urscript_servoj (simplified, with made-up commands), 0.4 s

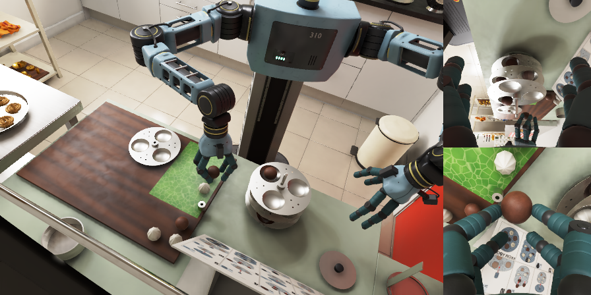R joints 84 54 -82 105 -100 81 121, 522 -202 139, 23 9 -97, -35 94 1, 30, tips 18 -23 131, 19 23 131, -19 19 130, -19 -19 130. L joints 109 34 -116 66 -48 79 9, 566 171 190, -10 -37 -93, 97 -26 0, 112, tips 19 66 131, 19 -66 131, -19 -66 131, -19 66 131. Torso joints 665. Base. Camera 973 -187 776, -65 -1 -76, -12 99 9
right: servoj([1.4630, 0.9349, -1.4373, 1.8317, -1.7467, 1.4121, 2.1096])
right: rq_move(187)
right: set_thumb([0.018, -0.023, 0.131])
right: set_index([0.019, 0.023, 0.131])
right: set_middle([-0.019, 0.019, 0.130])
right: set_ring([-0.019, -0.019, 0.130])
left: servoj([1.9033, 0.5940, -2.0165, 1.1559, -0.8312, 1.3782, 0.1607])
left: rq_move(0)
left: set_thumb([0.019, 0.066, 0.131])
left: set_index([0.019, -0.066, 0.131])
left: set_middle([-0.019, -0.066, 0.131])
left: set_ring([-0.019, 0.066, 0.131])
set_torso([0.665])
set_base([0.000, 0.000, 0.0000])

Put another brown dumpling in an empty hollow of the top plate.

right: servoj([1.5557, 0.4978, -1.4586, 1.5121, -1.7712, 1.4823, 2.3475])
right: rq_move(221)
right: set_thumb([0.018, -0.020, 0.130])
right: set_index([0.019, 0.018, 0.130])
right: set_middle([-0.019, 0.020, 0.130])
right: set_ring([-0.019, -0.020, 0.130])
left: servoj([1.9092, 0.5946, -2.0143, 1.1550, -0.8287, 1.3855, 0.1621])
set_torso([0.661])
